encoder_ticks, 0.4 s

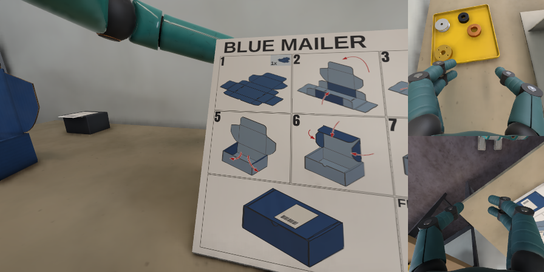R joints 74 104 -42 129 110 -81 -42, 368 -305 942, -1 13 -99, -1 99 13, 44, tips 0 -31 145, 12 30 147, -12 30 146. L joints 93 73 -77 83 116 -40 45, 658 216 871, 40 -54 -74, -87 -48 -12, 70, tips 0 44 144, 12 -43 145, -12 -43 145. Torso joints 409. Base. Head 46 18. Camera 165 67 982, 66 68 -31, 72 -70 0
2885,3235,1576,3521,3305,1123,1571,44,0,-31,145,12,30,147,-12,30,146,3103,2874,1177,2998,3362,1598,2564,70,0,44,144,12,-43,145,-12,-43,145,409,0,0,2048,2569,2252

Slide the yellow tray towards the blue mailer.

2885,3235,1575,3520,3305,1124,1570,44,0,-31,145,12,30,147,-12,29,147,3106,2837,1172,2975,3337,1639,2609,70,0,44,144,12,-43,145,-12,-43,145,409,0,0,2048,2568,2252
